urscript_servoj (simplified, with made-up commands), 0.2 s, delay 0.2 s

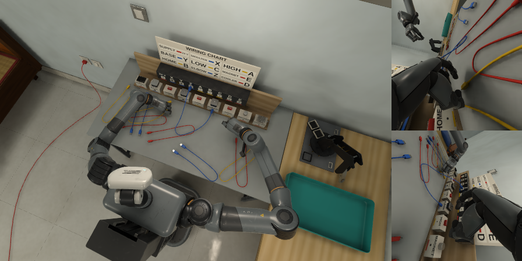R joints 85 95 -106 114 -23 18 70, 562 -198 1007, 54 6 -84, 14 98 15, 16, tips 18 24 107, 26 69 109, 6 44 74, -13 41 66. L joints 14 41 -10 97 88 -69 -98, 579 225 830, 49 -23 -84, 20 97 -15, 17, tips 18 -23 107, 26 -69 109, 6 -44 75, -13 -40 67. Torso joints 644. Base. Camera 95 -193 2108, 31 14 -94, 41 -91 0
right: servoj([1.4907, 1.6580, -1.8460, 1.9831, -0.4085, 0.3220, 1.2141])
right: rq_move(213)
right: set_thumb([0.018, 0.024, 0.107])
right: set_index([0.026, 0.069, 0.109])
right: set_middle([0.006, 0.044, 0.074])
right: set_ring([-0.013, 0.041, 0.066])
left: servoj([0.2419, 0.7143, -0.1669, 1.6880, 1.5439, -1.2124, -1.7077])
left: rq_move(211)
left: set_thumb([0.018, -0.023, 0.107])
left: set_index([0.026, -0.069, 0.109])
left: set_middle([0.006, -0.044, 0.075])
left: set_ring([-0.013, -0.040, 0.067])
set_torso([0.644])
set_base([0.000, 0.000, 0.0000])

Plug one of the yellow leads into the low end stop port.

right: servoj([1.4901, 1.6568, -1.8469, 1.9818, -0.4090, 0.3225, 1.2151])
right: rq_move(211)
left: servoj([0.2360, 0.6987, -0.1822, 1.6844, 1.5148, -1.1788, -1.6934])
left: rq_move(218)
left: set_thumb([0.018, -0.026, 0.107])
left: set_index([0.026, -0.067, 0.109])
set_base([0.000, 0.000, -0.0005])
